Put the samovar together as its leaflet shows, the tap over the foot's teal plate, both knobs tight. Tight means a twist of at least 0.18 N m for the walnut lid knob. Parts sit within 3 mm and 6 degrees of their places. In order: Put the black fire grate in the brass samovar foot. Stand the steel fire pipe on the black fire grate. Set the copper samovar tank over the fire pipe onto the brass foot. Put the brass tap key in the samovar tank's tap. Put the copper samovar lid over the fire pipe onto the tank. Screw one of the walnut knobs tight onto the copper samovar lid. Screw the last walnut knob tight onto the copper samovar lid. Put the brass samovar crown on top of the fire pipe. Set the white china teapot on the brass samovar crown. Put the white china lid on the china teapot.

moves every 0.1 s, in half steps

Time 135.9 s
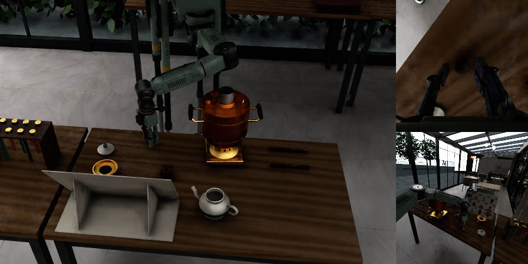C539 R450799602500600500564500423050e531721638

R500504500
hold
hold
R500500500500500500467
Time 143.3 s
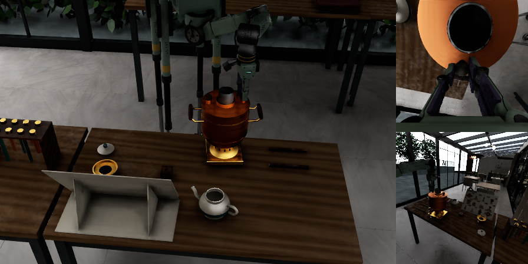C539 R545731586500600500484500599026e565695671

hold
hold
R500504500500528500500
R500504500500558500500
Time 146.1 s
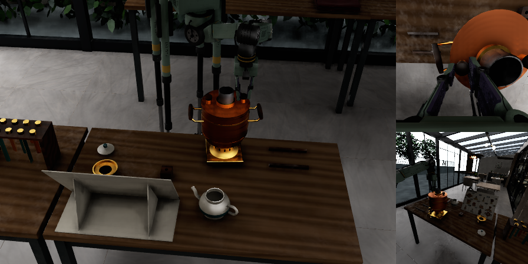C539 R545731586500600500401500511026e567706666

hold
hold
R500504500500494500514
R500504500500482500507
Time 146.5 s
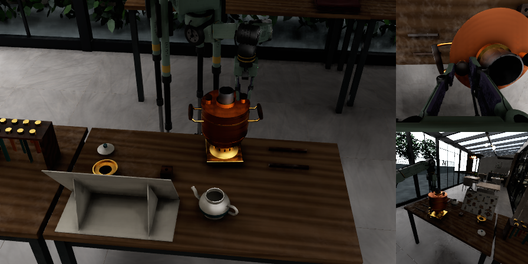C539 R545731586500600500401500510028e567706666

R500504497500456500500
R500500497500430500500e497490502
R502498496500406500500
R505498496500388500500e496484505
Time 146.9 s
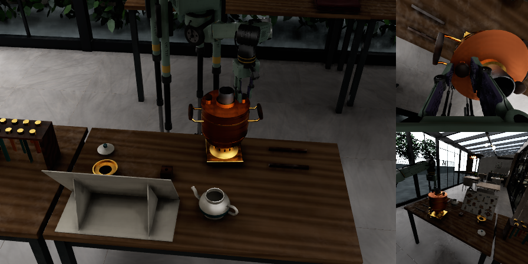C539 R545732585500600500410500456033e567705666

R506500498500382500500
R506500501500378500500e500488507
R502500503500380500500
R504500505500380500500e502484513
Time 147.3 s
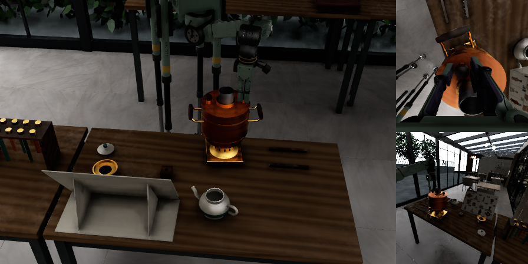C539 R546732586500600500479500402033e567703667

R502500506500380500500
R499498506500382500500e499480513
R495500504500380500500
R494500502500378500500e497480512
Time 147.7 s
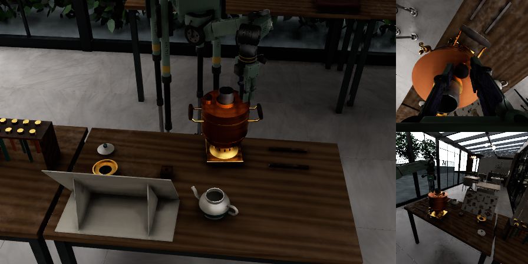C539 R546732587500600500561500421033e567699670

R494500499500378500500
R496500498500378500500e492478506
R496500495500378500500
R499500496500382500500
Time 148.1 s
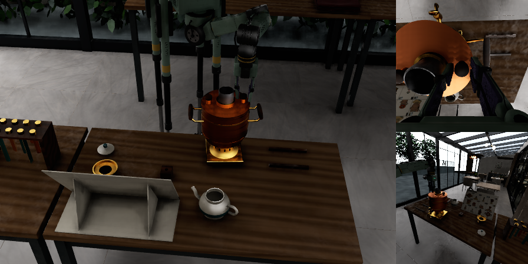C539 R545732586500600500599500487033e565695671

R501500494500380500500
R504500495500380500500
R505500496500380500500e498500501
R506500501499380498500e504506502
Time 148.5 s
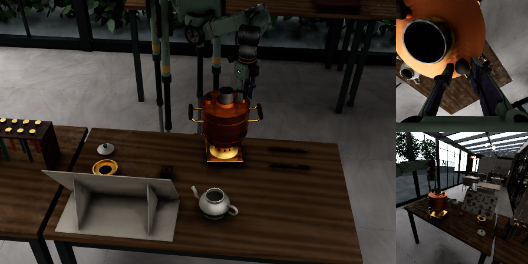C539 R546732585500600500564500577033e564693671

R505500504500382500500
R504500505498382501500e505500504
R498498504500380500500
R494500502500378500500e503502500
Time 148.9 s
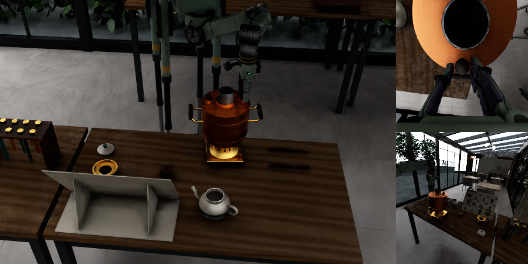C539 R546732586500600500492500600033e565693671

R493500500500378500500
R494500499500390500500
R497500500500430500500
hold
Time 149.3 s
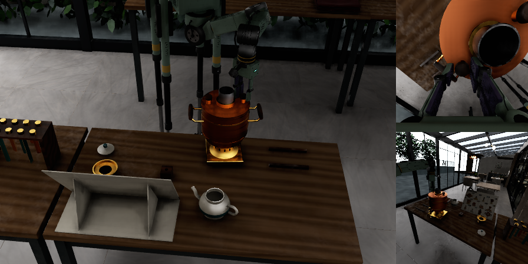C539 R545732586500600500425500567033e564692672

hold
R500500500500500500500
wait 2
R500500500500504500485
R500500500500512500500
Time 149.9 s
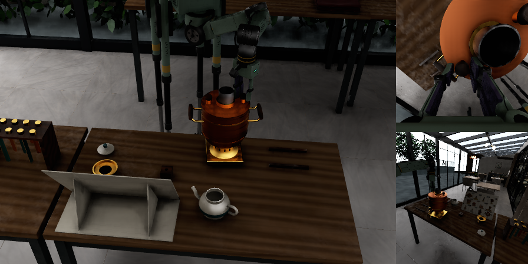C539 R545732586500600500425500567033e564692672

R500500500500540500500
R500500500500572500500
R500500500500600500500
R500500500500614500500e505518494
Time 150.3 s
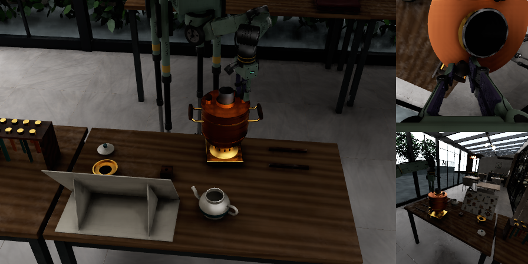C539 R545732586500600500465500594026e566696670

R500500500500618500500
R500500500500620500500e504516495
R500500500500622500500
R500500500500622500500e504516495
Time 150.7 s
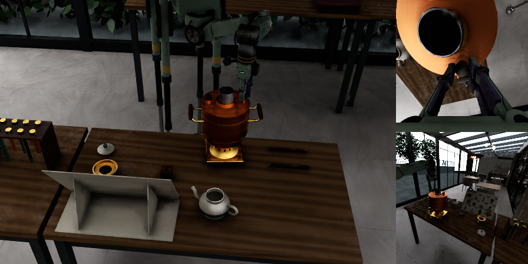C539 R545732586500600500550500587026e566700669

R500500500500620500500
R500500500500620500500e504516495
R500500500500622500500
R500500500500622500500e502514496
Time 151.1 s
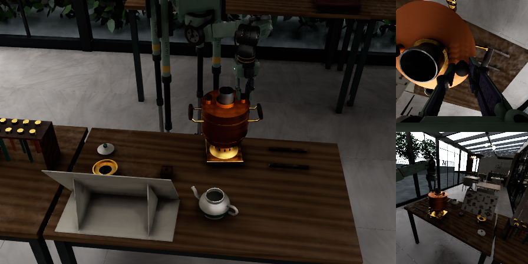C539 R545732586500600500599500517026e567703667

R500500500500622500500
R500500500500622500500e500504497
R502500499500622500500e499490506
R500500500500620500500
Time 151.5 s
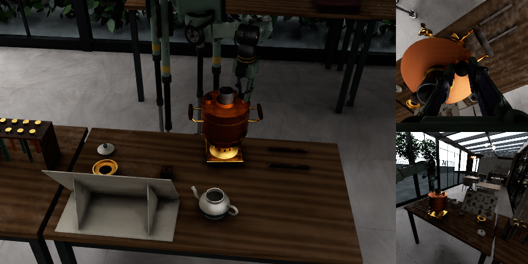C539 R545732586500600500574500433026e567704667

R500500500500620500500e500506497
R500500500500622500500
R500502500500622500500e500490503
R500502500500620500500e499488506
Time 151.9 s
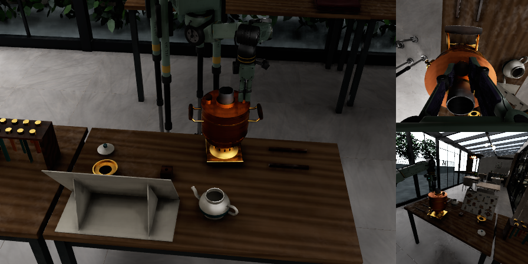C539 R545732586500600500494500400026e567704667

R500502500500620500500
R500502500502620499500e501512494
R500502500500620500500e500494500
R500502500500622500500e499488506
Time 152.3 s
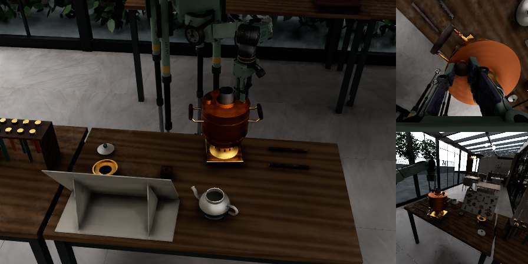C539 R545732586500600500419500441026e568704667

R500502500502620499500
R500502500502614499500e499510496
R500500500500572500500
R500500500500526500500
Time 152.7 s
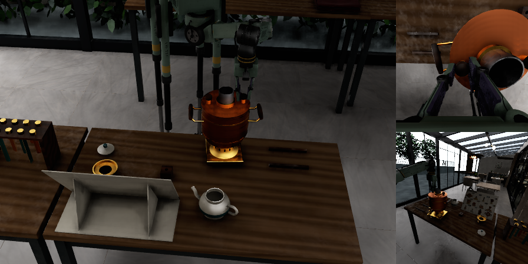C539 R545732586500600500401500511026e567705667

hold
hold
R500500500500494500514
R500500500500482500507
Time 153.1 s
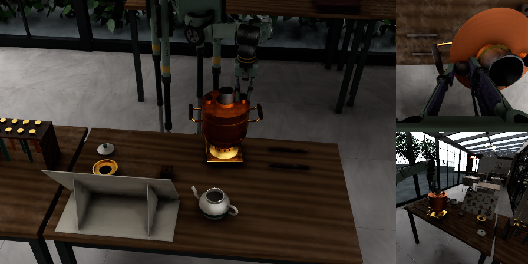C539 R545732586500600500401500512026e567705667

R500500500500456500500
R500500497500430500500e498488504
R502500496500406500500
R505500496500388500500e496484505
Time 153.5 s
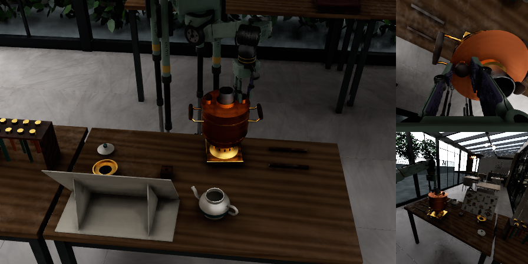C539 R545732585500600500411500455033e567704667

R506500498500382500500
R506500501500380500500e499484508
R505500504500382500500
R504500505500380500500e501482512
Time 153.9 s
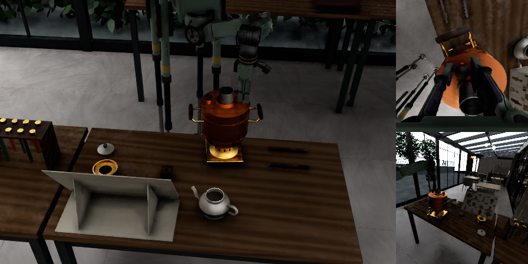C539 R546732586500600500467500406033e567701668

R501500504500378500500
R499498506500380500500e498480511
R495500504500380500500
R494500502500380500500e494478512
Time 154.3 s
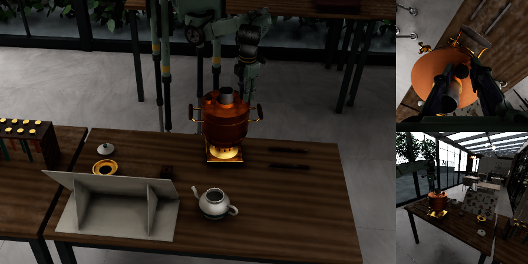C539 R546732587500600500562500422033e566697671

R493500500500380500500
R496500498500380500500
R498500494500382500500e496500498
R499500496500380500500
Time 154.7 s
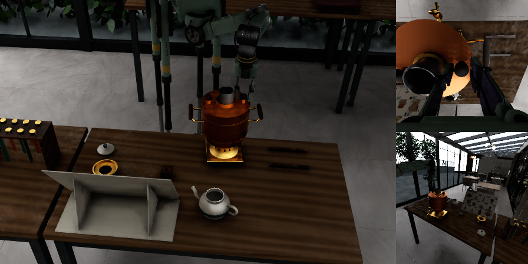C539 R545732586500600500600500498033e565694671

R501500494498382501500
R502500496498378501500e499500498
R506500498500380500500
R506500501500378500500e503506498
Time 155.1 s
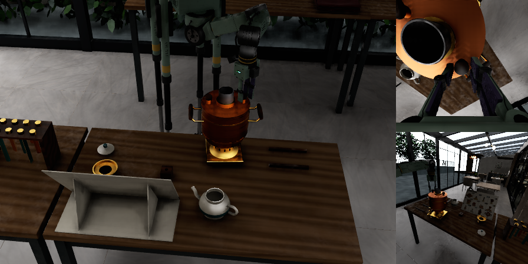C539 R546732585500600500564500577033e564694671

R504498502500380500500
R504500505500378500500
R501500504500378500500e504500505
R495500504500380500500
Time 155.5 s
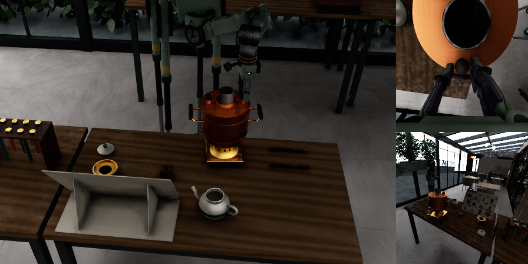C539 R546732586500600500480500598033e565694671

R493500500500382500500e494484505
R493500498500390500500
R494500499500428500500
R500500500500474500500
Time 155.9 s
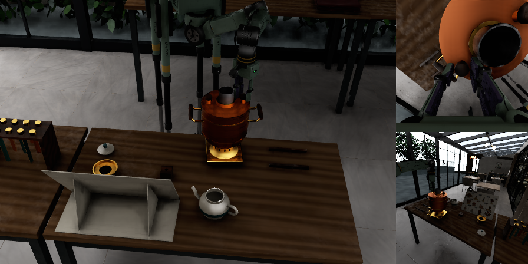C539 R545732586500600500425500567033e564691672

R500500500
hold
R500500500500502500485
R500500500500504500500
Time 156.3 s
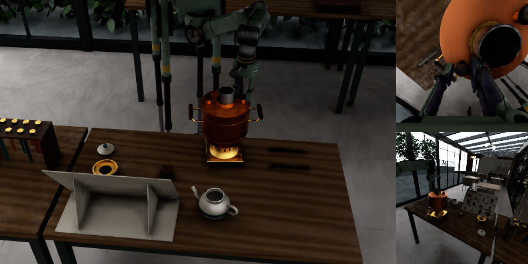C539 R545732586500600500425500566032e564691672

R500500500500512500500
R500500500500540500500
R500500500500572500500e504510499
R500500500500598500500
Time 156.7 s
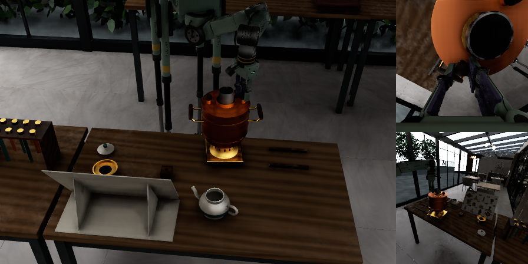C539 R545732586500600500455500589026e564692672

R500500500500612500500e507520492
R500500500500620500500
R500500500500620500490e507518492
R500500500500620500500
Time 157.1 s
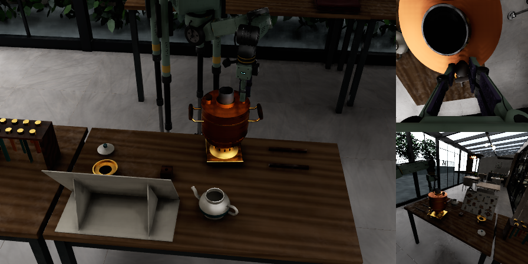C539 R545732586500600500539500592026e566697670

R500500500500618500500e505518494
R500500500500622500500
R500500500500620500500e502516493
R500500500500622500500
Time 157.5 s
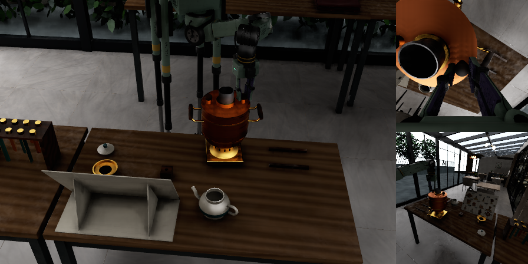C539 R545732586500600499596500526025e567701669

R501500502500620500500e502514493
R501500502502618499500
R501500502502620499500e501512494
R500500500500622500500
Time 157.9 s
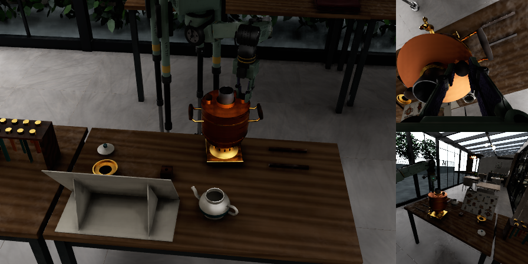C539 R545732586500600500588500452025e567704667

R500500500500622500500e500504497
R500500500500620500500e499488506
R500500500500622500500
R500500500500622500500e500506497
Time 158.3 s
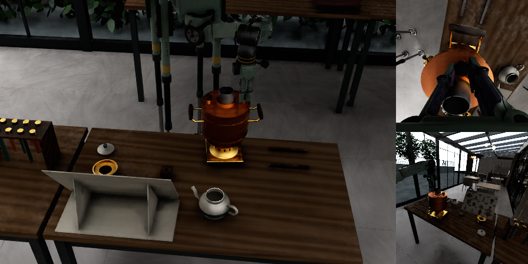C539 R545732586500600500508500400025e567704667

R500500500500622500500
R500500500500622500500e498490504
R500500500500618500500e499486506
R500502500500622500500
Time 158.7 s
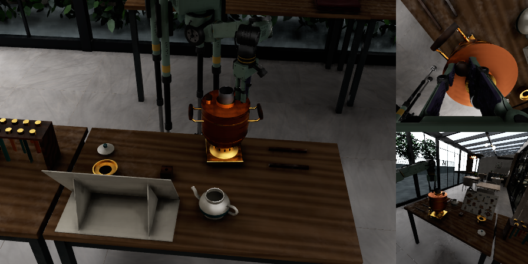C539 R545732586500600500427500432025e567704667

R500500500500620500500e501512494
R500500500500620500500
R500502500500612500500e501512494
R499500498500572500500
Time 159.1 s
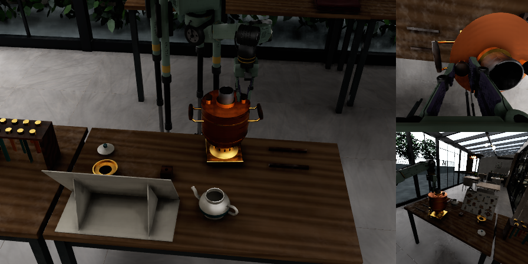C539 R545732586500600500400500500025e568707666

R499500498500526500500
hold
hold
R500500500500494500514
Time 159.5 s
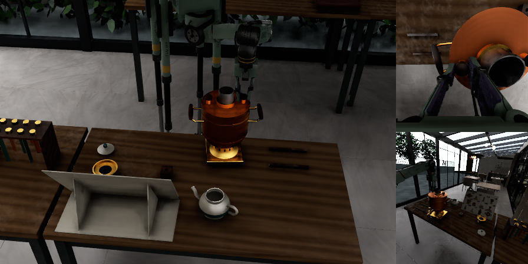C539 R545732586500600500401500511026e568707666

R500500500500484500507
R500500500500458500500e500492503
R500500497500430500500
R502500496500404500500e497488502
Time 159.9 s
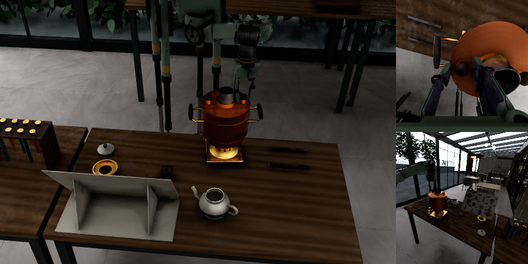C539 R545732586500600500402500482040e567706666

R504502495500388500500
R506502498500380500500e499486506
R506500501500380500500
R505498504500378500500e501484512
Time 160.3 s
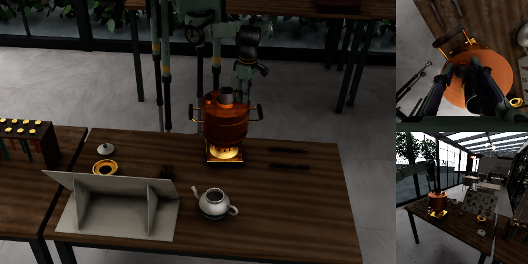C539 R546732585500600500458500409033e567703667

R504500505500378500500
R502500506500378500500e501484512
R499500506500378500500
R495498504500380500500e497482510
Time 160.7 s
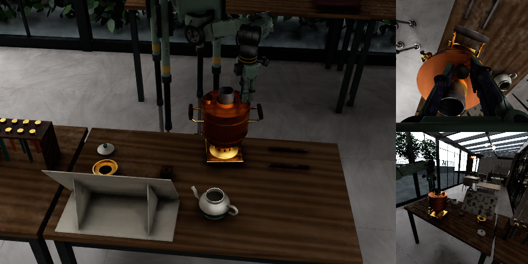C539 R546732587500600500545500410033e567700669

R494500502500380500500e494476509
R494500499500380500500
R496500498500380500500e492480506
R496500495500378500500
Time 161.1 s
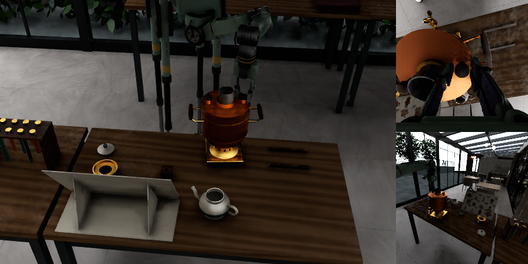C539 R545732586500600500598500478033e566696671

R499500496500380500500
R501500494500380500500
R504500495500382500500
R505500496498380501500e500500500
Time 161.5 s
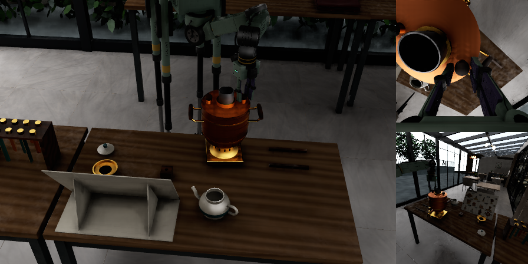C539 R545732585500600501585500553033e564694671

R506500501497380500500e506506501
R505500504500380500500
R504500505500380500500e504500502
R498500504500378500500
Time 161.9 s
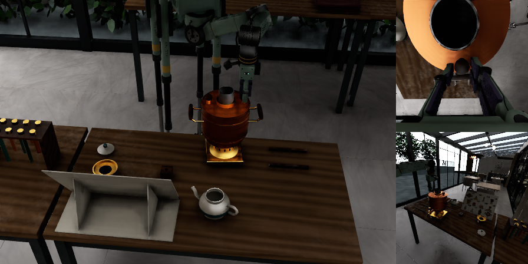C539 R546732586500600500501500600033e565694671

R495500504500380500500e503502500
R494500502500380500500
R494500499500386500500
R496500498500430500500
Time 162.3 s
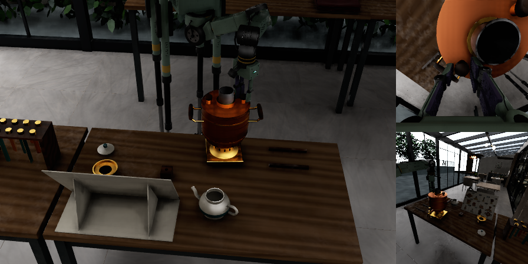C539 R545732586500600500427500569033e565693671

hold
R500500500500496500500
hold
hold
R500500500500504500485
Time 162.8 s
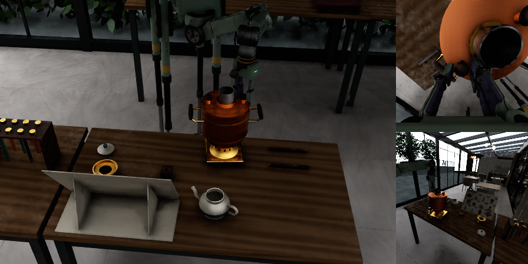C539 R545732586500600500424500565033e565693671

R500500500500512500500
R500500500500540500500
R500500500500572500500
R498500501500600500500e507520492
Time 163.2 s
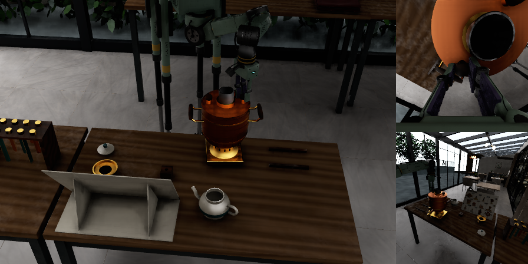C539 R545732586500600500445500584026e565695671

R498500501500614500500e505516494
R498500501500620500500
R497500500500622500500e504518492
R497500500501620502500
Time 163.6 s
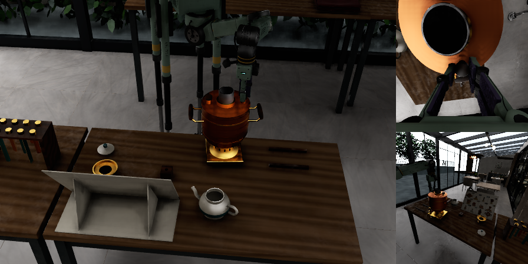C539 R545732586501600500538500592025e567699669

R498500501501620502500e503516490
R498500501500622500500
R498500501500622500500e502514493
R499500498500620500500
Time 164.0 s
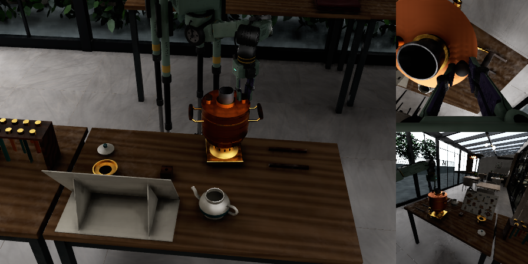C539 R545732586500600500596500527026e567703668

R500500500500620500500e501512492
R500500500500618500500
R500500500500620500500e499504496
R500500500502622499500e497490502
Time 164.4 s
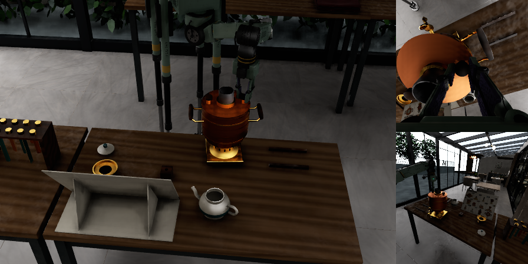C539 R545732586500600500588500452026e568705667

R500500500500620500500e498492501
R500500500500620500500
R500500500500620500500e500504497
R500500500500620500500e498488504
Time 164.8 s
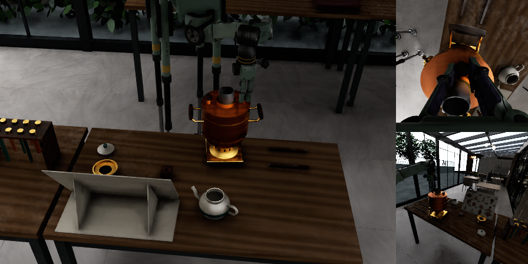C539 R545732586500600500507500400026e568705667

R500500500500622500500
R500500500500620500500e500506497
R499500498500622500500
R499500498500620500500e498494501
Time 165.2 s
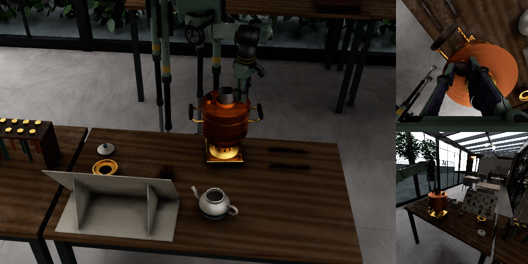C539 R545732586500600500427500431026e568706667

R499500498500622500500e499488506
R500500500500620500500
R498500501500612500500e500508497
R498500501500570500500
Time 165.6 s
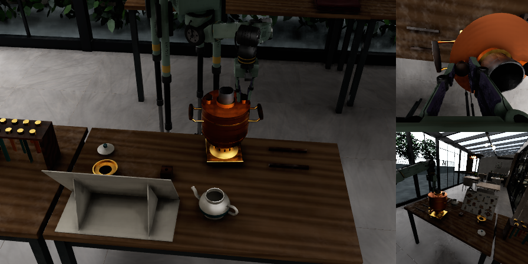C539 R545733586500600500400500499026e568705667

R498500501500528500500
hold
hold
R497500500500492500515
